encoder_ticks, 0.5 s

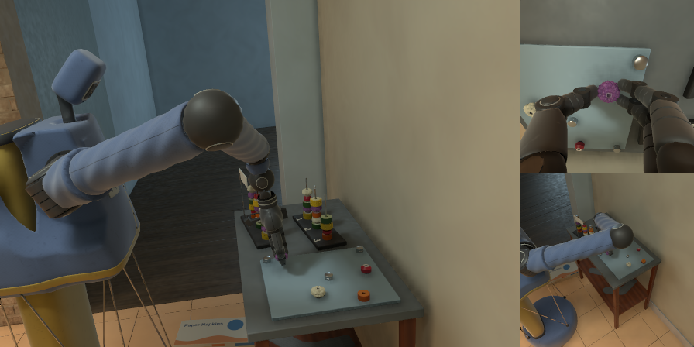R joints 116 34 -121 124 -65 1 87, 663 -149 63, 14 -1 -99, 2 100 0, 30, tips 0 -26 176, 15 26 178, -15 26 178. Torso joints 612. Base. Camera 555 -1371 736, 5 95 -31, 99 -8 -9
3365,2436,670,3458,1305,2055,3037,30,0,-26,176,15,26,178,-15,26,178,612,0,0,2048

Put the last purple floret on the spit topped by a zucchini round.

3417,2369,710,3353,1283,2167,2975,15,0,-18,173,15,21,176,-15,21,176,613,0,0,2048
